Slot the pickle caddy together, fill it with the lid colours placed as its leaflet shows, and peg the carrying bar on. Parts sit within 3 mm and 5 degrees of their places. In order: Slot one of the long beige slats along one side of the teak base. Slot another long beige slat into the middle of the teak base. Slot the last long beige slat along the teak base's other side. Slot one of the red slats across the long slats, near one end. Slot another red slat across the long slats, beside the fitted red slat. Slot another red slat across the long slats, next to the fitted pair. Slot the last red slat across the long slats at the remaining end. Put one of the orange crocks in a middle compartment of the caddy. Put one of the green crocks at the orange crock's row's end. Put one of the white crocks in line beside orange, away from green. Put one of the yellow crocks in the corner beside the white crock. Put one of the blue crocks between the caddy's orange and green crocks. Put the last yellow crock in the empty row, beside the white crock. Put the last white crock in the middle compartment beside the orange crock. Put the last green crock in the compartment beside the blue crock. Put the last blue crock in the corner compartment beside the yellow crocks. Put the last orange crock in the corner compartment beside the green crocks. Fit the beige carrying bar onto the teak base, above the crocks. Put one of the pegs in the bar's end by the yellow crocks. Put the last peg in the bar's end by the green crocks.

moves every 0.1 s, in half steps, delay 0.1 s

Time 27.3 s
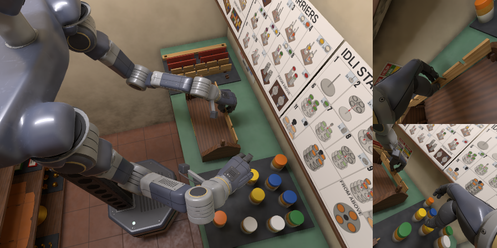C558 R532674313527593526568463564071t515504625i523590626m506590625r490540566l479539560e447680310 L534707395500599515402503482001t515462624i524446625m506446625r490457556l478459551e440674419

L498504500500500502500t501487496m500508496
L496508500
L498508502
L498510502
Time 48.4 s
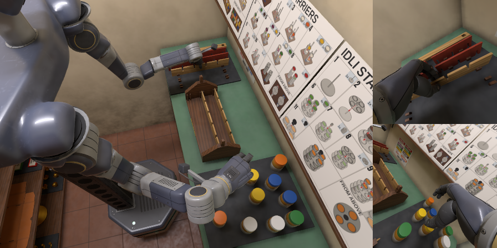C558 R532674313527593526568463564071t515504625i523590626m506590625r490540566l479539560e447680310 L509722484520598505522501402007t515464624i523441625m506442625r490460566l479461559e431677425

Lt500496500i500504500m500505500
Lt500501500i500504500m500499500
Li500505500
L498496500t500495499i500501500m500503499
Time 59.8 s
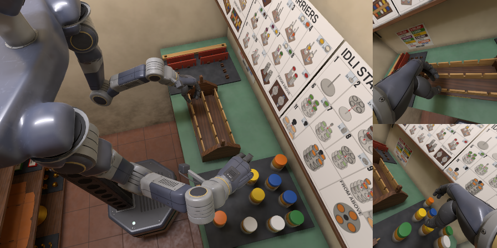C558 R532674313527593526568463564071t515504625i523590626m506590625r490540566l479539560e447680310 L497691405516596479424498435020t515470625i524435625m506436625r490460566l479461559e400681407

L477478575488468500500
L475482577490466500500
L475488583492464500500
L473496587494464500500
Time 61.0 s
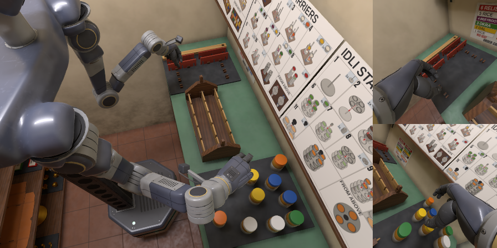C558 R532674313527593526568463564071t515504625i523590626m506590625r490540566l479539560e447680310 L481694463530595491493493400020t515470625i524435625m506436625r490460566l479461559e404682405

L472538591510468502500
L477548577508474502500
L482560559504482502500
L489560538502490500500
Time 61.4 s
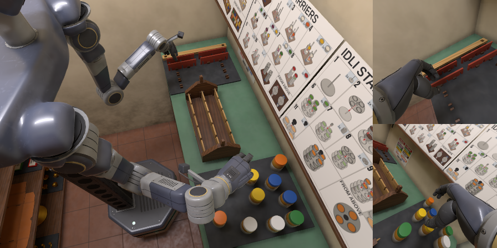C558 R532674313527593526568463564071t515504625i523590626m506590625r490540566l479539560e447680310 L476703483529596504516499401020t515470625i524435625m506436625r490460566l479461559e408682408

L493550520
L496528506
L498508500502500500500
hold
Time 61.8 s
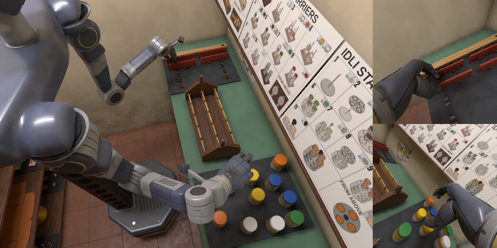C558 R532674313527593526568463564071t515504625i523590626m506590625r490540566l479539560e447680310 L474714489528596506521500402020t515470625i524435625m506436625r490460566l479461559e408682407

hold
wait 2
L500498500
hold
hold
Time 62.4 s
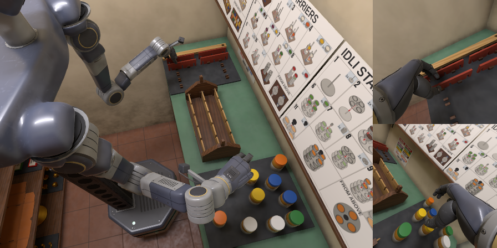C558 R532674313527593526568463564071t515504625i523590626m506590625r490540566l479539560e447680310 L474714489528596506521500402020t515470625i524435625m506436625r490460566l479461559e408682407

hold
L498510498
L498520498t500499500i500502500m500501500
L498528500t501494499i500501500m500502500
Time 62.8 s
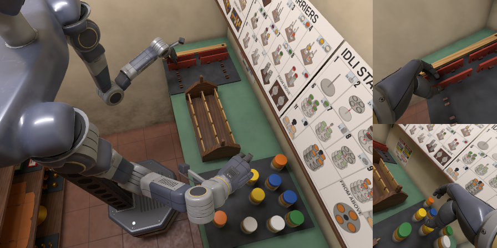C558 R532674313527593526568463564071t515504625i523590626m506590625r490540566l479539560e447680310 L474716489528596506521500402020t515470625i524435625m506436625r490460566l479461559e408682407

L498528500t500496500i500502500m500503500
L498522500t500495500i500504500m500505500
L498514498t500496500m500505500
L498510498t500496500i500504500m500505500
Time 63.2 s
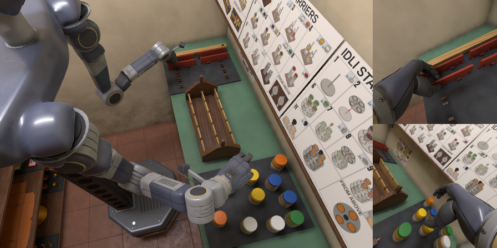C558 R532674313527593526568463564071t515504625i523590626m506590625r490540566l479539560e447680310 L474721489528596506521500402011t515465624i524439625m506440625r490460566l479461559e407682407

L498506500t500496500i500504500m500505500
L498502500t500496500i500504500m500505500
Lt500501500i500505500m500500499
Li500505500m500499499
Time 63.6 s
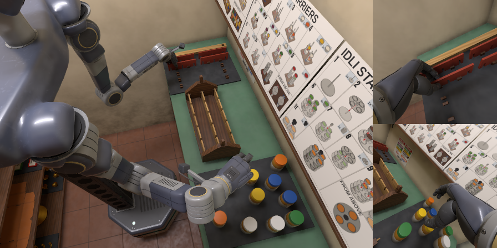C558 R532674313527593526568463564071t515504625i523590626m506590625r490540566l479539560e447680310 L474722489528596506521500402004t515462625i524444625m507444626r490460566l479461559e407682406

Lt500495499i499500500m500502499
Lt501488497i499501499m499505499r500500499l500500499
Lt501483495i499504498m499508498r500500497l501500497
L498484500t501484494i499507497m499509496
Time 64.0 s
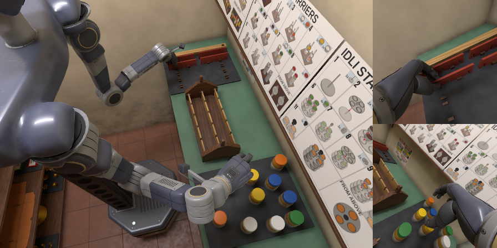C558 R532674313527593526568463564071t515504625i523590626m506590625r490540566l479539560e447680310 L474722489528596506521500402002t515461625i524444626m506444626r490460565l478461559e407682406

L498456498t501486495r500500497l501499497
L500430492i498507497r500500497
L503416480r500500497l500500498
L510420460498500498500r500500497l500500498
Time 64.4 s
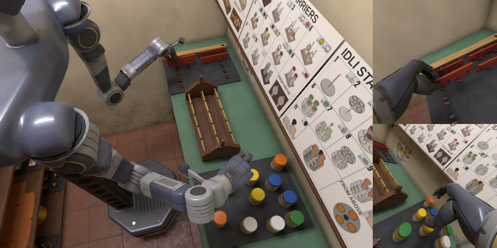C558 R532674313527593526568463564071t515504625i523590626m506590625r490540566l479539560e447680310 L475711488528596506521500402001t515461625i524444625m506445625r490460561l479460555e408682407

L518434441496500496500
L529444427494502494500r500499497l500499498
L537446423490504490500
L545446424488506488500
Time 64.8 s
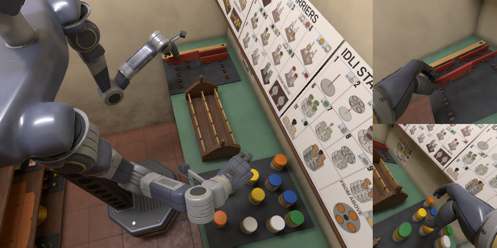C558 R532674313527593526568463564071t515504625i523590626m506590625r490540566l479539560e447680310 L480697474532595503520496402001t515461625i523444625m506445625r490460558l479460553e408682408

L551448424487506485500r499499499l500499499
L551450424485506485500e527498531
L549456420485506485500
L543464416488504488500r500498499l500499499
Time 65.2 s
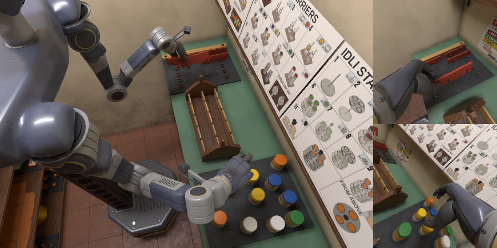C558 R532674313527593526568463564071t515504625i523590626m506590625r490540566l479539560e447680310 L491686457542591492515485402001t515461625i523444625m506445625r490459557l478459551e412682412

L538474405490504490500
L530484401492504492500
L524494399492502494500
L522498399494502494500
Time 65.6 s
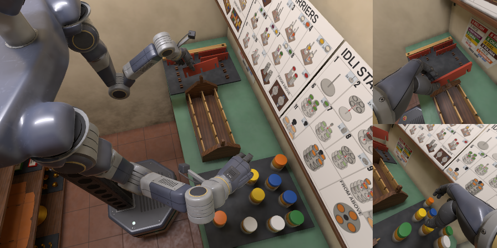C558 R532674313527593526568463564071t515504625i523590626m506590625r490540566l479539560e447680310 L500681436548587485511478403001t515461625i523444625m506445625r490457556l478458551e417681415

L520500399496502494500
L520502397496502496500
L520506397
L520512397
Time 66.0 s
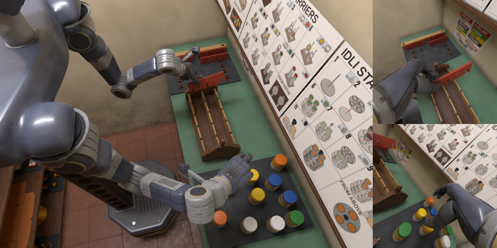C558 R532674313527593526568463564071t515504625i523590626m506590625r490540566l479539560e447680310 L505681413551584483509475404001t515461625i523444625m506445625r490457556l478458551e422680414

L520516399500500502500
L520518399502500504500t500486495
L522520399504500504500e552484460
L522524401504498504500e538486437
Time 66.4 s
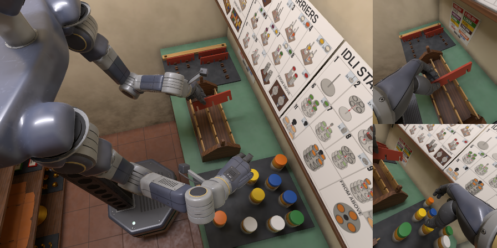C558 R532674313527593526568463564071t515504625i523590626m506590625r490540566l479539560e447680310 L509685390549586484510476403001t515461625i523444625m506445625r490457556l478458551e433678412

L518528401504498506500e533482429
L515536415510498512500e531478429
L512546440517494519500e527474429
L507552464521492523500e524474437
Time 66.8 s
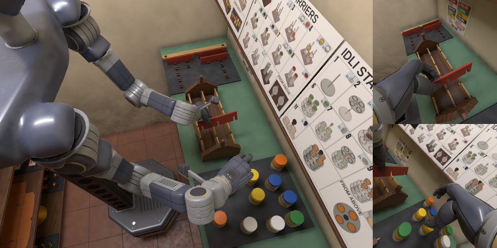C558 R532674313527593526568463564071t515504625i523590626m506590625r490540566l479539560e447680310 L514693371543590492515484402001t515461625i523444625m506445625r490457556l478458551e441673397

L505552482521494523500e524474453
L500538496515496519500
L498516502
hold
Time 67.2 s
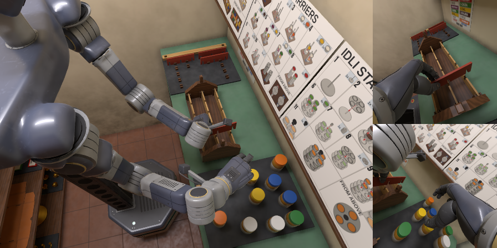C558 R532674313527593526568463564071t515504625i523590626m506590625r490540566l479539560e447680310 L515703367529596506521500402001t515461625i523444625m506445625r490457556l478458551e446668386

hold
hold
hold
hold
hold
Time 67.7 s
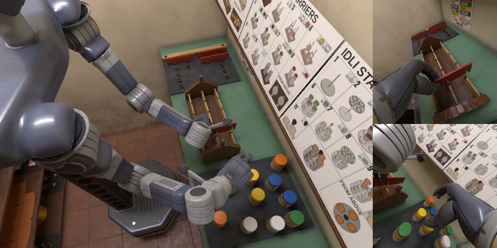C558 R532674313527593526568463564071t515504625i523590626m506590625r490540566l479539560e447680310 L514703367529596506520500402001t515461625i523444625m506445625r490457556l478458551e446668386

hold
L492514504500506500500t499486495i499506498m500509495
L490528502500512500500
L492528502
L496524502500504500500
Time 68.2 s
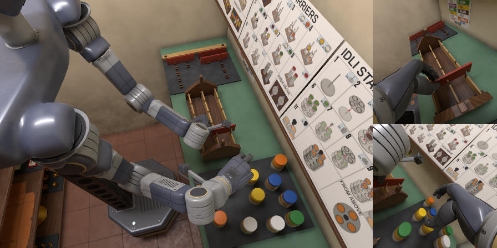C558 R532674313527593526568463564071t515504625i523590626m506590625r490540566l479539560e447680310 L514706367529596505516500401001t515461625i524444625m507445625r490457556l478458551e445669387

L498526502
L498528500
L496530502
L496532502
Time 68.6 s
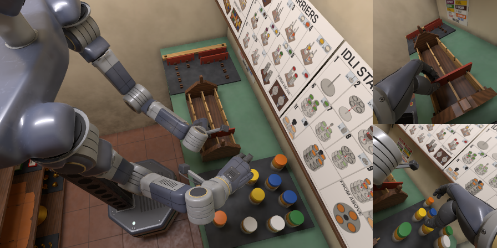C558 R532674313527593526568463564071t515504625i523590626m506590625r490540566l479539560e447680310 L514712367529596504514500401001t515461625i524444625m507445625r490457556l478458551e444670388

L498528502
L498522502
L498516502
L498512502
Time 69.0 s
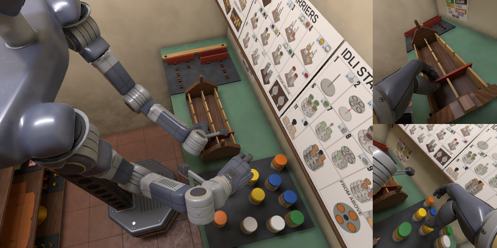C558 R532674313527593526568463564071t515504625i523590626m506590625r490540566l479539560e447680310 L514719367529596504514500401001t515461625i524444625m507445625r490457556l478458551e443670387

L498506502
hold
L498502502500500500500
hold
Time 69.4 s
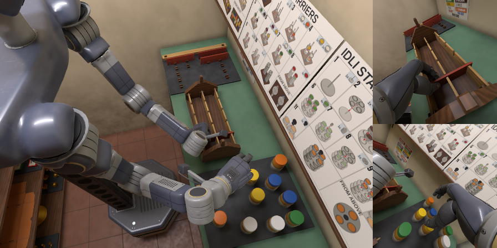C558 R532674313527593526568463564071t515504625i523590626m506590625r490540566l479539560e447680310 L514720367529596504514500401001t515461625i524444625m507445625r490457556l478458551e443670387

L498500502
hold
L498500502
hold
L498498502
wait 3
Lt500487495i499505498
Lt500494498i500503499m499504498
Lt500501500i500499500m500499500
Lt500501500i500498500m500498500
Lt500502500i500497500m500497500
Lt500503500i500496500m500496500
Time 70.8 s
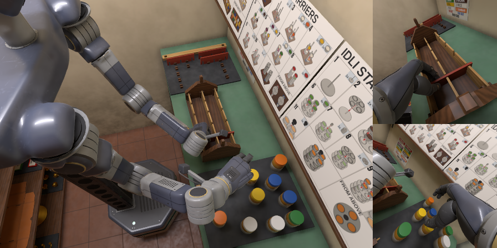C558 R532674313527593526568463564071t515504625i523590626m506590625r490540566l479539560e447680310 L514720367529596504514500401004t515463625i524443625m507444625r490457556l478458551e443670387

Lt500506500i500495500m500495500r500502502l500501502
Li500497500m500496500r500503504l500501503
Lr500502506l501502506
Lm499499500l501501503
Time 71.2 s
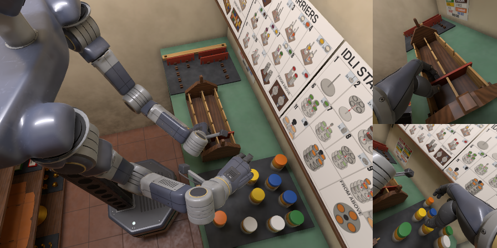C558 R532674313527593526568463564071t515504625i523590626m506590625r490540566l479539560e447680310 L514720367529596504514500401015t515468625i524438625m507439625r490459558l478459552e443670387

Ll501502503
L496482502496502496500r500500502l501501503
L496456504490504490500r500500502
L494430508485504485500r500500502l500500502
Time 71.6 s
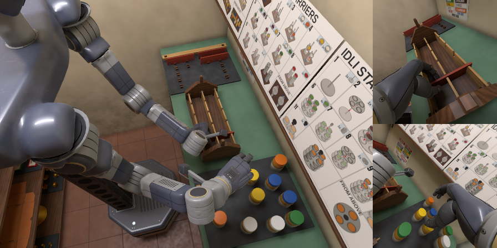C558 R532674313527593526568463564071t515504625i523590626m506590625r490540566l479539560e447680310 L514719367530595503514499401016t515469625i524438625m506438625r490460563l479461557e442671388

L491410516481506481500i500499500m500499500r500500502
L485410535483506481500t500502499i500498500m500498500l500500501
L478426561486504487500r500500501
L473448583492500492500t500501500
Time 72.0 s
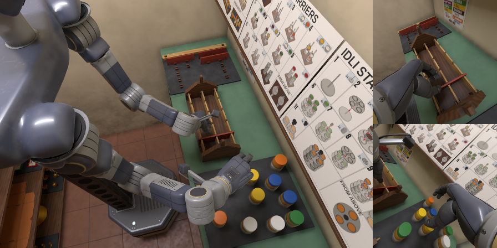C558 R532674313527593526568463564071t515504625i523590626m506590625r490540566l479539560e447680310 L512701371542590489508485402018t515470625i524437625m506437625r490460565l479461559e436676395

L468466597
L464474603500498498500
L464476603
L464476603500498500500
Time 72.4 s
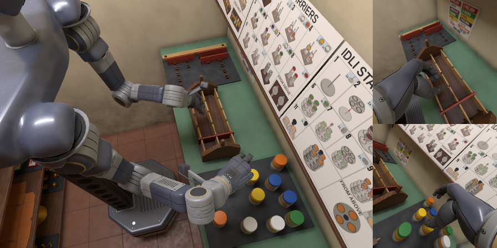C558 R532674313527593526568463564071t515504625i523590626m506590625r490540566l479539560e447680310 L506692391545588486508480402020t515471625i524436625m506436625r490460566l479461560e425680403

L464476603500496500500
L466480603
L466484603500498500500
L464488603502496500500
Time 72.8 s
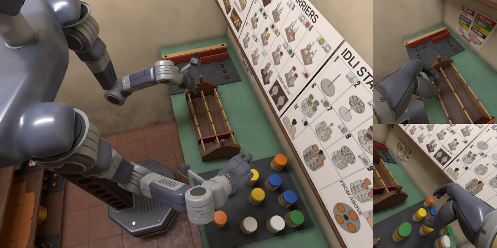C558 R532674313527593526568463564071t515504625i523590626m506590625r490540566l479539560e447680310 L499687413545588486509480402020t515471625i524436625m506436625r490460566l479461560e415682407

L464496603504496502500
L466506603506496504500
L468514603506496506500
L466520601508496506500
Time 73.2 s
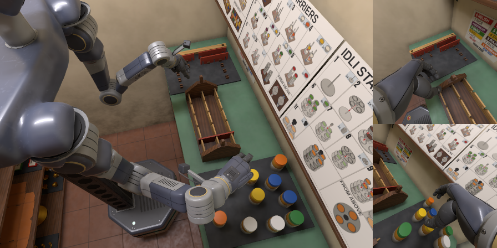C558 R532674313527593526568463564071t515504625i523590626m506590625r490540566l479539560e447680310 L491686437544589489512482402020t515471625i524436625m506436625r490460566l479461560e409682408

L466524601508496506500
L468526601508494508500
L468526599510494508500
L468524599510496508500
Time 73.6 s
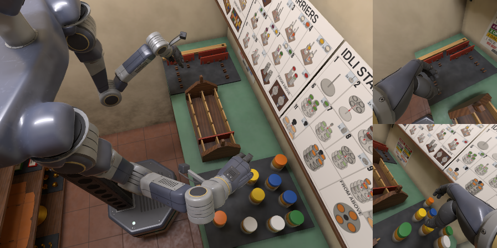C558 R532674313527593526568463564071t515504625i523590626m506590625r490540566l479539560e447680310 L484691459539592495516488402020t515471625i524436625m506436625r490460566l479461560e407682406

L468526601508496508500
L468528599508494508500
L468528597510494506500
L473540589510496506500
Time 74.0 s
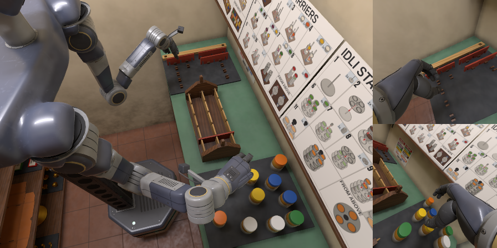C558 R532674313527593526568463564071t515504625i523590626m506590625r490540566l479539560e447680310 L477697482533595501520494402020t515471625i524436625m506436625r490460566l479461560e412682407

L479556575506498506500
L484562553504498502500
L491556530504498500500
L496540512
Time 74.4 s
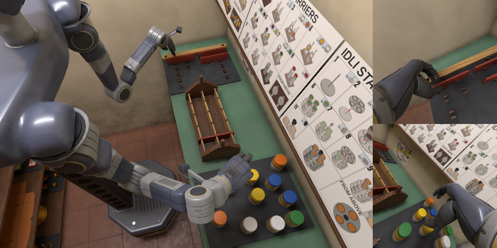C558 R532674313527593526568463564071t515504625i523590626m506590625r490540566l479539560e447680310 L472709499529596506521499402020t515471625i524436625m506436625r490460566l479461560e416681409

hold
L500502498
hold
hold
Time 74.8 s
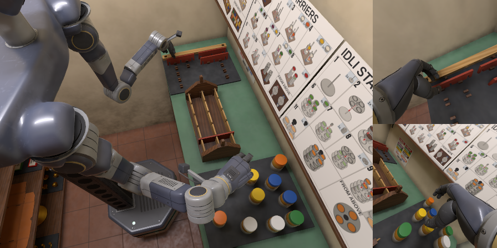C558 R532674313527593526568463564071t515504625i523590626m506590625r490540566l479539560e447680310 L471714501528596507522500402020t515471625i524436625m506436625r490460566l479461560e416681409

hold
hold
L500498498
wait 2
L498500498
L498510500
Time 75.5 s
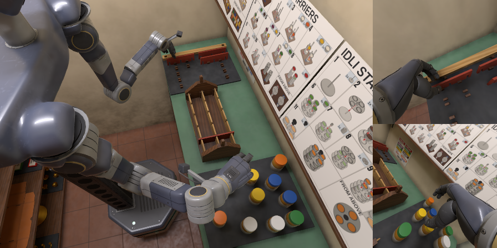C558 R532674313527593526568463564071t515504625i523590626m506590625r490540566l479539560e447680310 L472714501528596507522500402020t515471625i524436625m506436625r490460566l479461560e416681409

L500520502498502500500t500498500
L500528502t500494499i500502500m500502500r500500499l500500499
L498528500t500496500i500503500m500503500r500500501l501500500
L496522498t500495500i500505500m500504500r500500501l501500500
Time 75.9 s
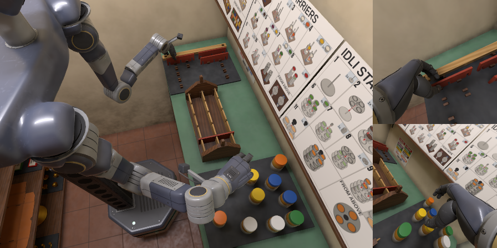C558 R532674313527593526568463564071t515504625i523590626m506590625r490540566l479539560e447680310 L472719501528596506521499402015t515467624i524437625m506437625r490460565l479461559e416681409

L498514498i500505500m500504500
L498508498t500496500i500505500m500504500
L498506500t500496500i500505500m500504500
Lt500496500i500505500m500505500
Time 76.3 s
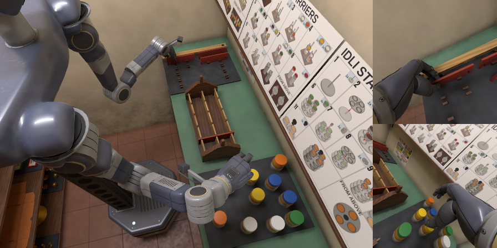C558 R532674313527593526568463564071t515504625i523590626m506590625r490540566l479539560e447680310 L472722501529596506521499402005t515463624i524443625m506442625r490460566l479461559e415682409

Lt499500500i500501500m500505500
Lt500496499i499502499m500500499
Lt501490496i499504498m500502498r500500498l500500499
L500494498t501484494i498506497m500504497r500500497l500500497
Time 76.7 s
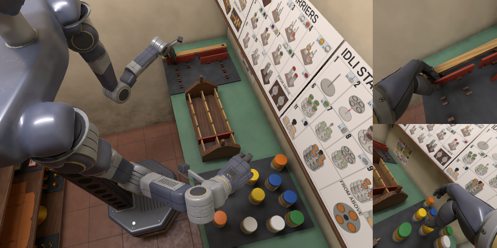C558 R532674313527593526568463564071t515504625i523590626m506590625r490540566l479539560e447680310 L472722501528596506521500402003t515463625i524445626m506444625r490460566l479461559e415682409

L500468498i498508497m499506497r500500497
L500438496r500500497l501500497
L501420482r500500497
L505416466t502487495r500500497l500500498
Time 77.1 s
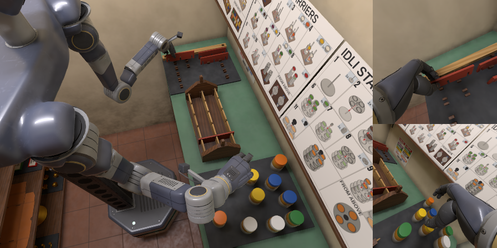C558 R532674313527593526568463564071t515504625i523590626m506590625r490540566l479539560e447680310 L472713500528596506521500402001t515461624i523445625m506444625r490460562l479461556e416681409

L514428443498502498500r500500497l500500498
L523442425496502496500
L531450415494502494500r500499497l500499498
L539454411490504490500
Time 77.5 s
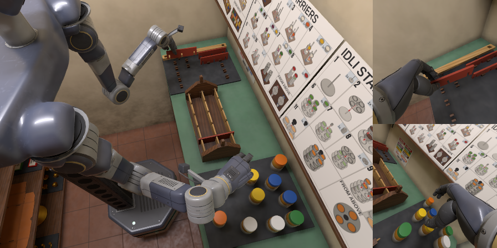C558 R532674313527593526568463564071t515504625i523590626m506590625r490540566l479539560e447680310 L477698487531595504520498402001t515461624i523445625m506444625r490460559l479461554e414682408

L544456410488506488500
L546458410486506487500r499499499l500499499
L548460410486504487500
L546462410486504487500
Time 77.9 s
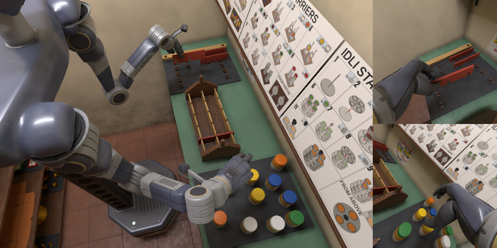C558 R532674313527593526568463564071t515504625i523590626m506590625r490540566l479539560e447680310 L487689467539592495516488402001t515461624i523445625m506444625r490459557l478459552e414682408

L542466406488504488500r500499499l500499499
L538474401490504490500
L532484397492504492500
L528490395492504494500
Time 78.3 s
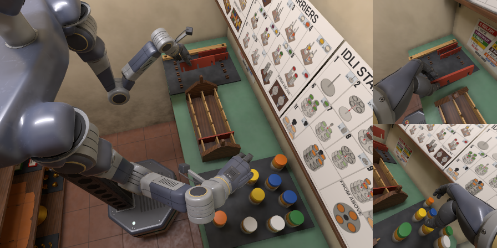C558 R532674313527593526568463564071t515504625i523590626m506590625r490540566l479539560e447680310 L496682445547588488512480403001t515461624i523445625m506444625r490458556l478458551e417681408

L524496395494502494500
L520500393494502494500
L520504393
L520508395
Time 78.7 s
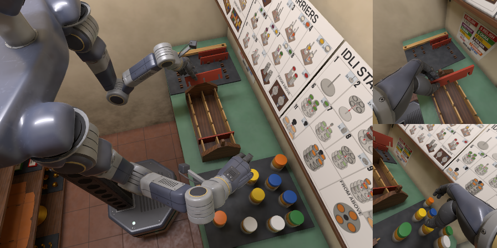C558 R532674313527593526568463564071t515504625i523590626m506590625r490540566l479539560e447680310 L502682421550585483510475404001t515461624i523445625m506444625r490458556l478458551e418681407

L520516395
L520526397500500502500
L520534399504500506500
L520542405508498510500
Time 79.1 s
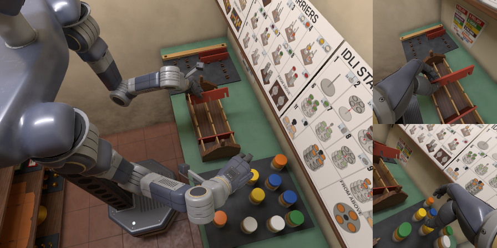C558 R532674313527593526568463564071t515504625i523590626m506590625r490540566l479539560e447680310 L507686398549586484511476403001t515461624i523445625m506444625r490458556l478458551e423680404

L515552425515494517500
L510560450521492523500
L507558474521492525500
L502550490519494523500
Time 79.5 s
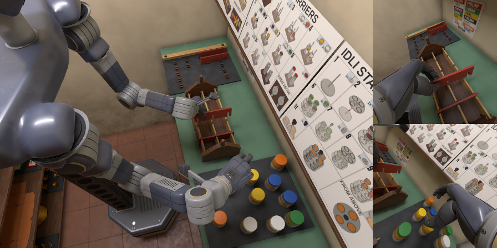C558 R532674313527593526568463564071t515504625i523590626m506590625r490540566l479539560e447680310 L510699384537593498518491402001t515461624i523445625m506444625r490458556l478458551e433677397

L498528498511496514500
hold
hold
hold
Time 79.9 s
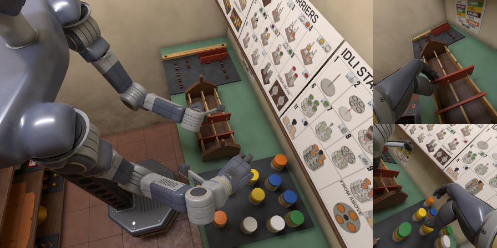C558 R532674313527593526568463564071t515504625i523590626m506590625r490540566l479539560e447680310 L510704383528596506521500402001t515461624i523445625m506444625r490458556l478458551e438675394

hold
hold
L498500504
hold
hold
